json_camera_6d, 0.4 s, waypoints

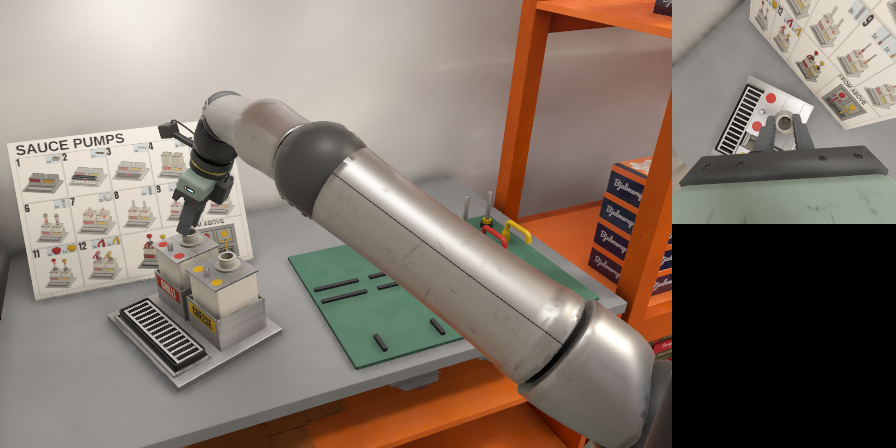R -258 -2 1017, -40 74 54, 27 -47 84, 24. Camera 1458, -1 -88 -48
{"arm": {"position": [-0.258, -0.002, 1.017], "rotation": [-0.873, -0.488, 0.011, 0.272, -0.468, 0.841], "gripper": 0.024}}

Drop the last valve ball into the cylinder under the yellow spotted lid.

{"arm": {"position": [-0.258, -0.007, 1.014], "rotation": [-0.873, -0.488, 0.012, 0.273, -0.468, 0.840], "gripper": 0.029}}
